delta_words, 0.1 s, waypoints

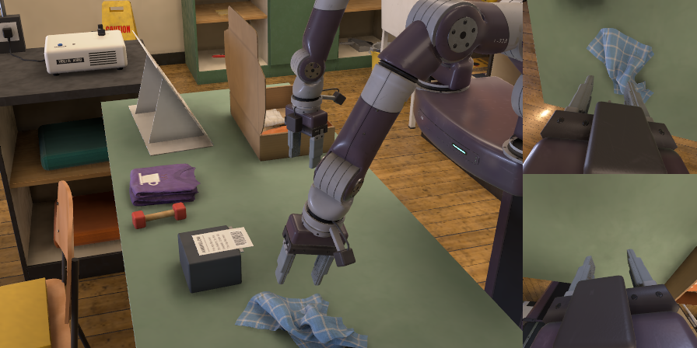R 95 658 1338, -1 100 0, -62 -1 78, 61. L 60 678 907, -25 96 15, 95 22 22, 57. Base. Camera 815, 0 47 89, 100 1 0

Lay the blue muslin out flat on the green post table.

R left 3 down 1 near 1 cw 1 L left 2 down 2 near 1 tipaway 1
